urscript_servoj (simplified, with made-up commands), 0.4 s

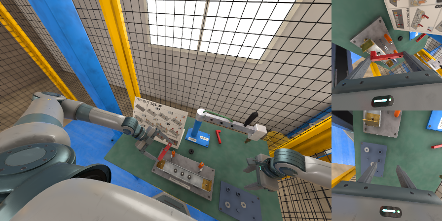R joints 79 61 -112 131 64 -70 -14, 407 -303 1012, 0 0 -100, 100 -1 0, 72. L joints 57 65 -100 133 58 -31 136, 374 148 1024, 10 -65 -75, 89 -28 37, 118. Torso joints 939. Base. Camera 128 31 1667, 63 26 -73, 39 -92 0
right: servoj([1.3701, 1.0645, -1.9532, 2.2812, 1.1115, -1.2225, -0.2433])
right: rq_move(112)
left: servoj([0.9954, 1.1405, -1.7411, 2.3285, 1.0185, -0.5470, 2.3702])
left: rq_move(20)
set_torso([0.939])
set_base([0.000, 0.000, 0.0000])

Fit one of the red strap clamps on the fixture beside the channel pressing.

right: servoj([1.3682, 1.0649, -1.9541, 2.2823, 1.1081, -1.2212, -0.2417])
left: servoj([0.9528, 1.0129, -1.7333, 2.1869, 1.2347, -0.5053, 2.5997])
left: rq_move(40)
set_torso([0.940])
